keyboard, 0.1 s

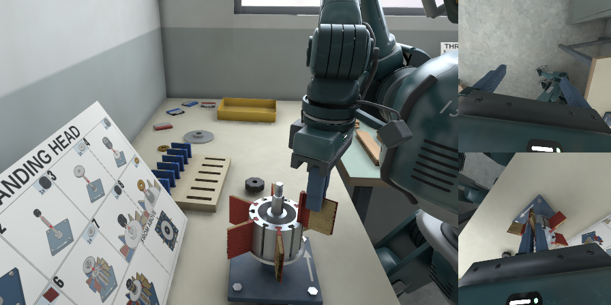R 128 277 393, 0 100 0, -55 1 -83, 6. L 488 275 -75, 1 100 0, -90 1 43, 110. Base. Camera 449, 0 45 89, 100 0 0

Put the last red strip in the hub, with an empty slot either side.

R> f8 x6
